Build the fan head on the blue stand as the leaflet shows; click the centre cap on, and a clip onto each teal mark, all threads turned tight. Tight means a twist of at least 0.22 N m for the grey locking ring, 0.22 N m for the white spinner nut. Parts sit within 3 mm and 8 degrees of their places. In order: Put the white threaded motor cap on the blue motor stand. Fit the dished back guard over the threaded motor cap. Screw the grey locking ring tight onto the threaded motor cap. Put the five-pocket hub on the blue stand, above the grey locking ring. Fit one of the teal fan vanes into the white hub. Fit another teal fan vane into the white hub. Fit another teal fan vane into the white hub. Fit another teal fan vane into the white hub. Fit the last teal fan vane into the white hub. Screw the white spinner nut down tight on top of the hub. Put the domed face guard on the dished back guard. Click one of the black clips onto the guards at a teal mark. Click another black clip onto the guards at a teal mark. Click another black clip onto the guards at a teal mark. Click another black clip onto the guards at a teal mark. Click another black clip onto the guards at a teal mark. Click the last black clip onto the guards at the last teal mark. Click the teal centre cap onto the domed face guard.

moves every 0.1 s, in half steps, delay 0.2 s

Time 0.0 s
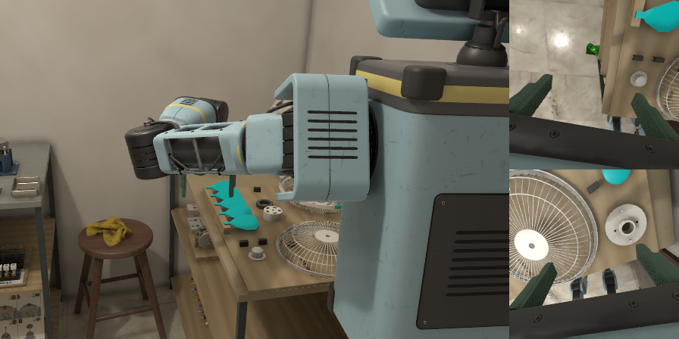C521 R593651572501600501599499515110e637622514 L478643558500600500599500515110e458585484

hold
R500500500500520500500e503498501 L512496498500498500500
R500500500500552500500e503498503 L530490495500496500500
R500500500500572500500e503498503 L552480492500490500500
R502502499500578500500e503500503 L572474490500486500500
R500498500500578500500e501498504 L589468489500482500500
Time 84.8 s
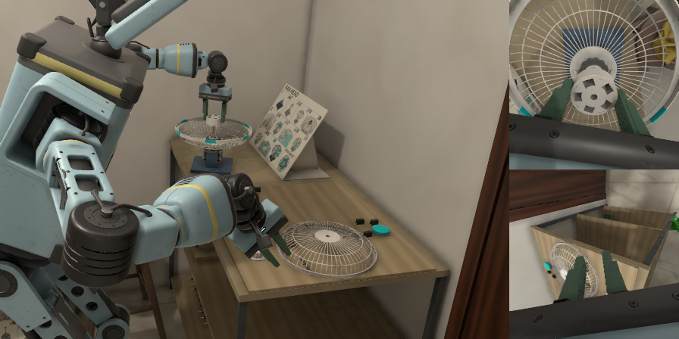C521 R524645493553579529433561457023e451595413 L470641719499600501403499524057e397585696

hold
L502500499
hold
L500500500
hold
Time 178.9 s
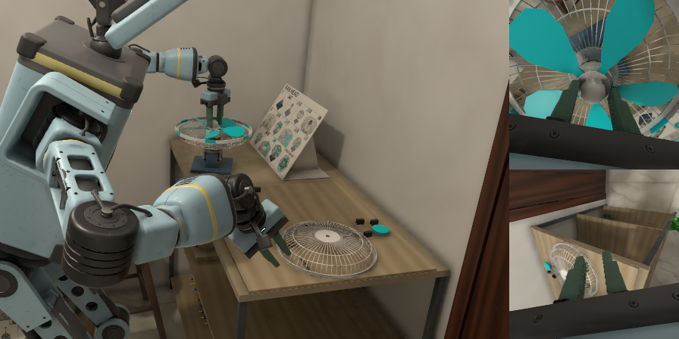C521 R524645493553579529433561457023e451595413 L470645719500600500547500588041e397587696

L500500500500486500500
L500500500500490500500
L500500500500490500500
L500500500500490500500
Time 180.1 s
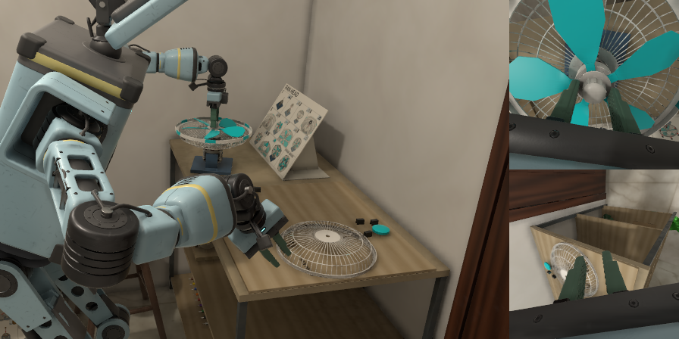C521 R524645493553579529433561457023e451595413 L470645719500600500507500600041e397587696

L500500500500490500500
L500500500500488500500
L505500496502490499500
L518496490e516546497
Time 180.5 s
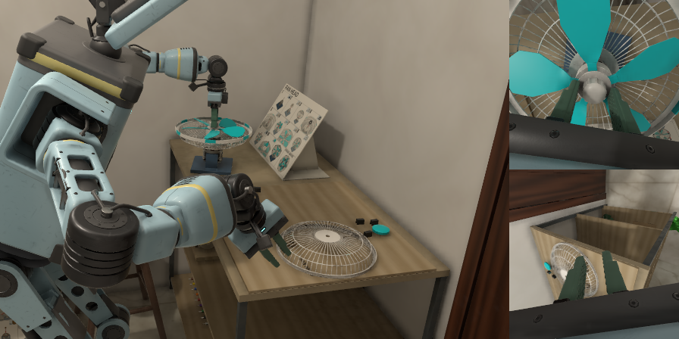C521 R524645493553579529433561457023e451595413 L470645719500600500499500600041e397587696

L515496493500494500500e518586490
L491504505499486503460e509600482
L482506508499488503500e500564485
hold
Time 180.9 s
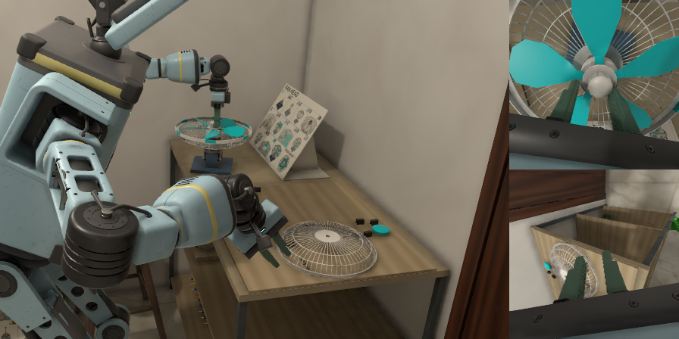C521 R524645493553579529433561457023e451595413 L472645718500600500493500600041e399602694

L493504498
L493504498501500502500
hold
hold
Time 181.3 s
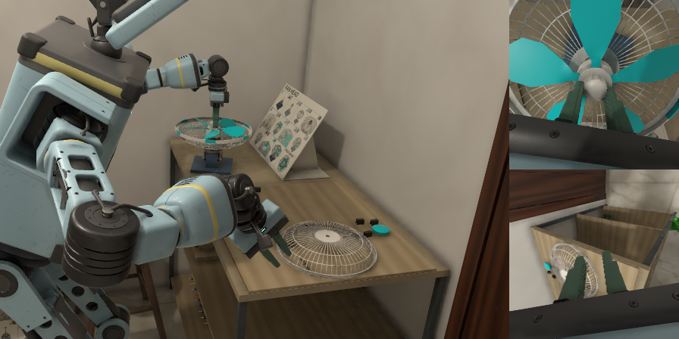C521 R524645493553579529433561457023e451595413 L471645719500600500489500599029e399604693

L493504498501546502500
L493504498501590502500
L496504501499596503500
L498504501499582503500
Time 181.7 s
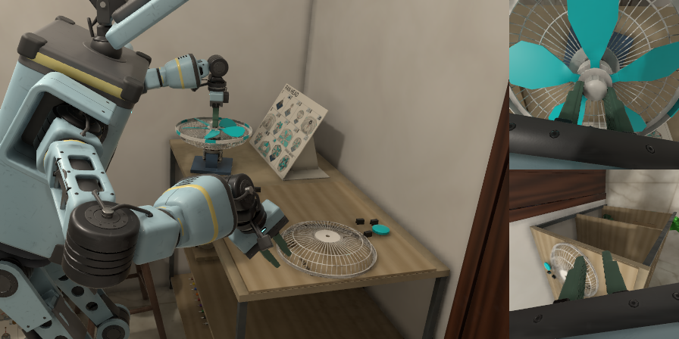C521 R524645493553579529433561457023e451595413 L471645719500600501510499599029e398603694

L501504502500574500500
L499502503500570500500
L499502503500544500500
L501502502500518500500
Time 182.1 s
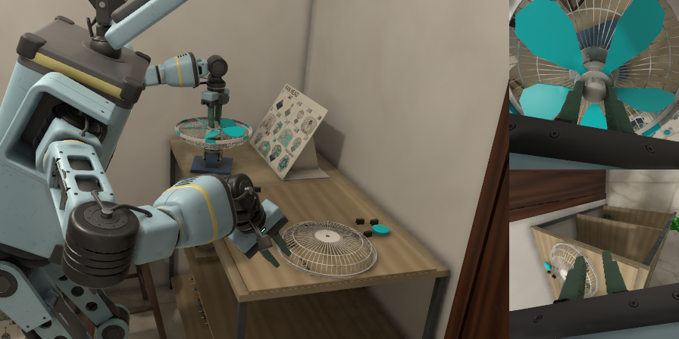C521 R524645493553579529433561457023e451595413 L470645719500600500564500577030e398601694

hold
hold
L503502501500548500500
L503502501500592500500
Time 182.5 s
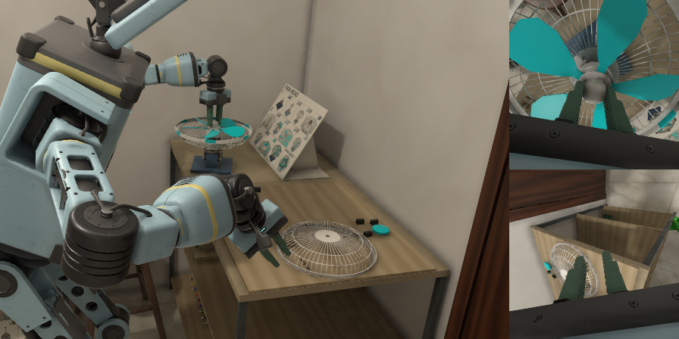C521 R524645493553579529433561457023e451595413 L470645719500600500573500568029e398600694

L501502502502596499500
L501502504500582500500
L503502501500574500500
L503500501499566498500
